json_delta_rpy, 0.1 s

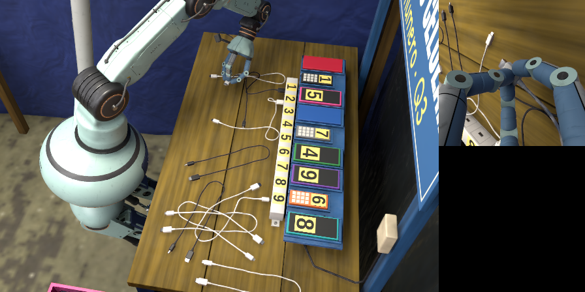R 367 213 79, -46 -54 -70, 45 54 -71, 6, tips 0 -6 141, 14 1 144, -13 1 144. Base. Camera 164 -978 1232, 8 61 -78, 99 -15 -1

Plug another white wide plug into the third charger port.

{"arm": {"position": {"x": 5.5, "y": -6.4, "z": -1.8}, "rotation": {"roll": 0.5, "pitch": 0.1, "yaw": 6.4}, "grip": 0.00}}
